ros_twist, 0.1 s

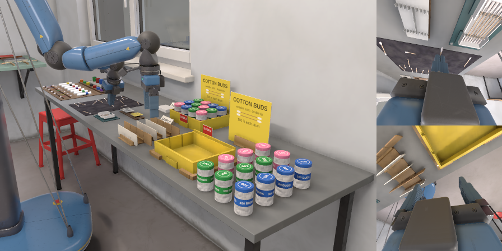R 483 -416 162, 0 0 -100, 0 -100 0, 94. L 387 157 48, -14 40 -91, -94 -33 0, 1. Base. Camera 275 -1599 511, 26 91 -32, 96 -28 -1

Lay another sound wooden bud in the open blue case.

right_twist: {linear: {x: 0.000, y: 0.000, z: 0.000}, angular: {x: 0.00, y: 0.00, z: 0.00}}
right_gripper: {position: 0.094}
left_twist: {linear: {x: -0.034, y: -0.191, z: -0.011}, angular: {x: 0.03, y: -0.01, z: 0.03}}
left_gripper: {position: 0.000}
cmd_vel: {linear: {x: 0.000, y: 0.000}, angular: {z: 0.00}}
